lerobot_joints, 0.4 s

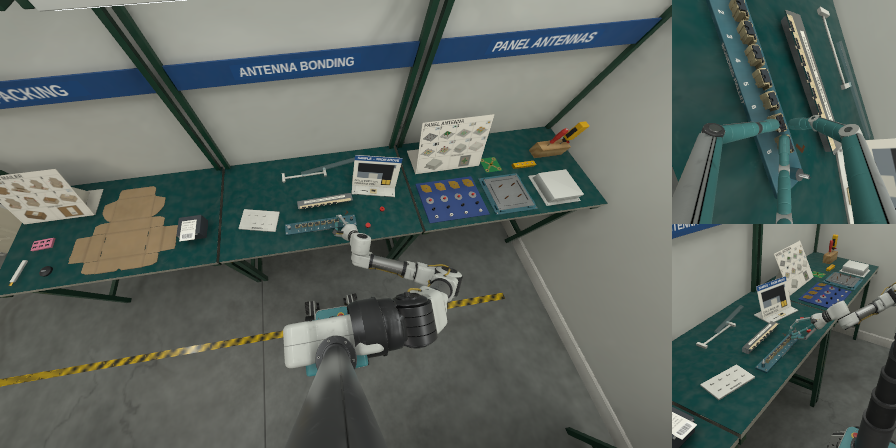R joints 19 46 -66 117 -9 -53 125, 550 -108 54, 72 22 -66, 56 -74 38, 15, tips 0 -14 199, 12 6 199, -12 7 199. Torso joints 457. Base. Camera 36 -18 1160, 41 -6 -91, -16 -99 0
{"j1.pos": 18.5, "j2.pos": 45.9, "j3.pos": -65.7, "j4.pos": 116.7, "j5.pos": -9.1, "j6.pos": -53.2, "j7.pos": 125.3, "grip.pos": 9, "thumb_x.pos": 0.0, "thumb_y.pos": -14.0, "thumb_z.pos": 199.2, "index_x.pos": 12.2, "index_y.pos": 6.4, "index_z.pos": 199.1, "middle_x.pos": -11.8, "middle_y.pos": 7.1, "middle_z.pos": 199.3, "t1.pos": 457.4, "forward.pos": 0.0, "left.pos": 0.0, "turn_left.pos": 0.0}

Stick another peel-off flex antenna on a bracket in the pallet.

{"j1.pos": 28.2, "j2.pos": 44.3, "j3.pos": -66.9, "j4.pos": 105.8, "j5.pos": 0.0, "j6.pos": -42.2, "j7.pos": 119.5, "grip.pos": 9, "thumb_x.pos": 0.0, "thumb_y.pos": -14.3, "thumb_z.pos": 199.3, "index_x.pos": 11.8, "index_y.pos": 6.6, "index_z.pos": 199.7, "middle_x.pos": -12.1, "middle_y.pos": 7.2, "middle_z.pos": 199.4, "t1.pos": 457.5, "forward.pos": 0.0, "left.pos": 0.0, "turn_left.pos": 0.0}
